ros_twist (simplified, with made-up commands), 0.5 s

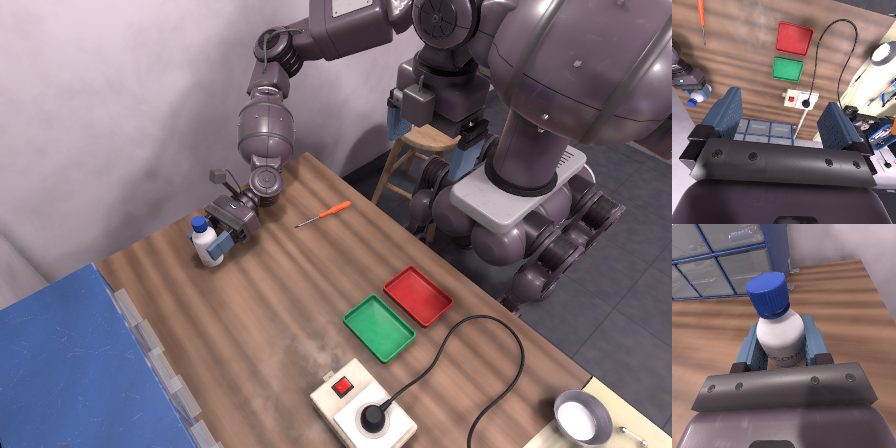R 869 -202 771, 97 22 -12, 22 -98 0, 43. L 628 100 1063, 0 0 -100, 0 100 0, 94. Camera 995 357 1405, -42 -51 -75, -76 64 -2

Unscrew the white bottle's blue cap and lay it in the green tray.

right_twist: {linear: {x: 0.000, y: 0.000, z: 0.000}, angular: {x: 0.00, y: 0.00, z: 0.00}}
right_gripper: {position: 0.037}
left_twist: {linear: {x: 0.054, y: -0.073, z: -0.026}, angular: {x: -0.04, y: 0.08, z: -0.04}}
left_gripper: {position: 0.086}
